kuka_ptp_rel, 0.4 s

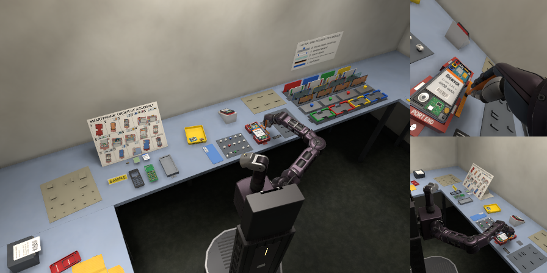R joints 124 63 -118 92 87 -49 22, 578 -316 901, 15 -2 -99, 98 16 14, 0, tips 13 33 104, 21 47 107, 5 44 105, -9 36 47, -18 35 43. Torso joints 460. Base. Camera -699 486 2276, 67 -20 -72, -28 -96 1

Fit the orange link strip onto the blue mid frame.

PTP_REL {A1 1.11, A2 -1.89, A3 -1.26, A4 4.73, A5 -4.12, A6 -0.40, A7 8.48}
GRIP(0.0)
SET_thumb({thumb_x -0.2, thumb_y 3.4, thumb_z -2.4})
SET_index({index_x -0.5, index_y -1.0, index_z -1.2})
SET_middle({middle_x 0.4, middle_y -1.5, middle_z -0.7})
